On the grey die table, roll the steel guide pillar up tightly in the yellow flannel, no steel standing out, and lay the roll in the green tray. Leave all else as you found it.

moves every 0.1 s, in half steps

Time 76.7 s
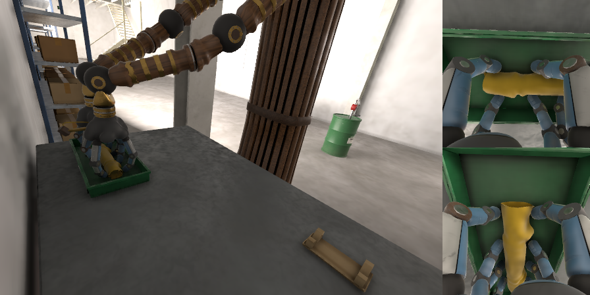C524 R389593423500600500600500495080t500449679i550499678m500548679r453498679e440469498 L412593397499600501400499504077t500549679i549500679m500452679r452499679e502479429

R510498500t500504499i496501499m499496499r504502499 L503498505r499502500
Rt500511497i484501496m500484496r515501496 L503498505i499501500
R509498502t500517494i475501492m500475491r525501491 L505498504
Rt500515495i478501492m500478492r521501492 Lr499501501
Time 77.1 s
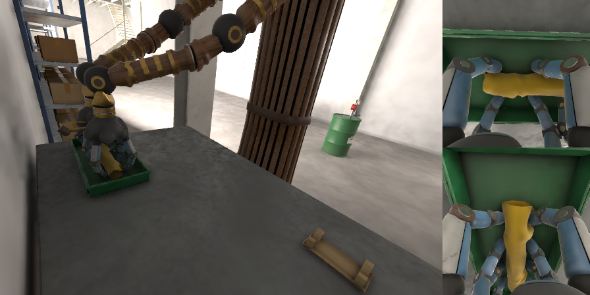C524 R390593422500600499600500496056t500460676i537500675m500535675r464499675e440469498 L412593398500600500400500504078t500550679i548500679m500452679r452501678e502479429

Rt500505500i492500499m500493499r509501498 Lt500499500
R503490505t500496503i505498503m498504503r498503502 L506492502t500498500r501499500
R503468505t500493504i511498505m497510505r493503504 L504470501
R505442504t500495503i508498504m498508504r495503503 L504444501
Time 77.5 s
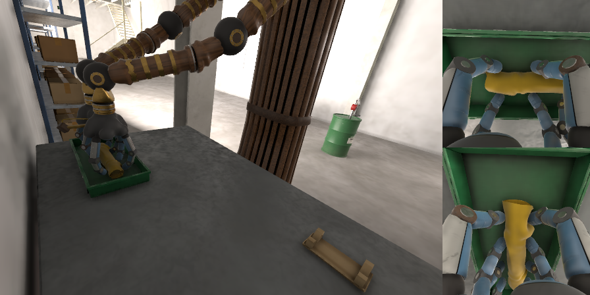C524 R390591422500600500600500496057t500460677i537501677m501536677r464498677e439470501 L412591397500600500400500505076t500548679i548500679m500452679r452500679e504480430

R505426507e465494546 L506430502
R507424508t500495500i506500501m500508501r491501501 L509426505
R516424513i506500500r491500500 L516426513
R525424520t500496500m500506500 L525426520
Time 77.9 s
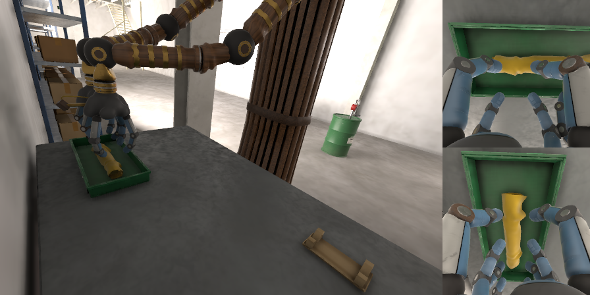C524 R392573425499600499600501496073t500453679i546500679m500546679r455500679e432471516 L414573399499600500400499505076t500548679i548500679m500452679r452500679e512487434

R536426529 L536428529
R545430536r497500500 L544432538
R547438538e493508551 L545440539
R540446533r498501500e493502538 L540448533
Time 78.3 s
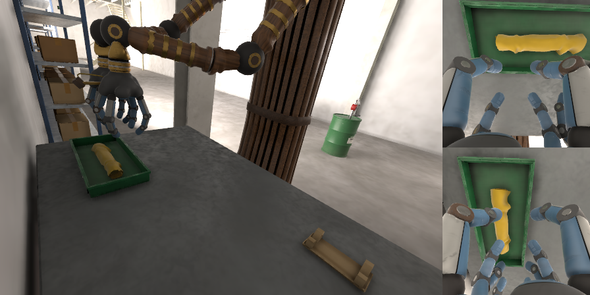C524 R400559432499600499600501495076t500453679i548500679m500548679r453499679e430474531 L423559407499600500400499504075t500548679i548500679m500452679r452500679e522495439

R526468519 L525470520
L508490506
hold
Rr498501501
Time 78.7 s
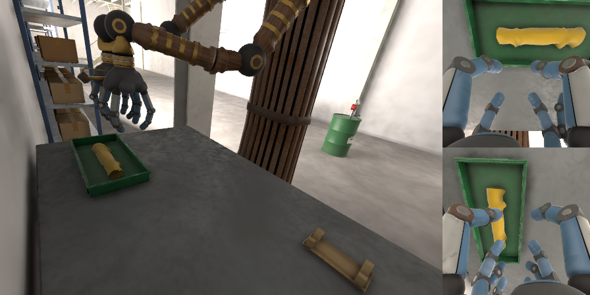C524 R402557434500600499600500495076t500453679i548500679m500548679r452499679e430475535 L424556408499600500400499504075t500547679i548500679m500452679r452500679e524496440

Rr498502501
hold
hold
Rr500502500 Lt500501500
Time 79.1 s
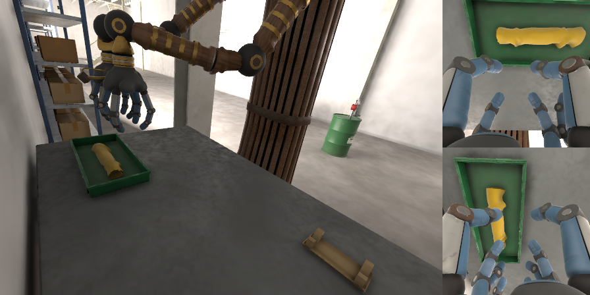C524 R402556434500600499600500495076t500453679i548500679m500548679r451500679e430475535 L424556408500600500400500504075t500547679i548500679m500452679r452500679e524496440

hold
Rr500502499
hold
hold
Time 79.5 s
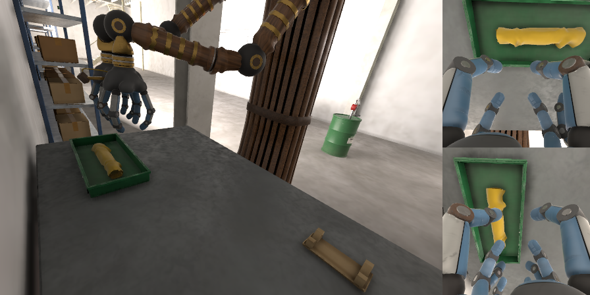C524 R402557434500600500600500495076t500453679i548500679m500548679r453500679e430475535 L424556408500600500400500504075t500547679i548500679m500452679r452500679e524496440

Rr499501500
Lt500502500
hold
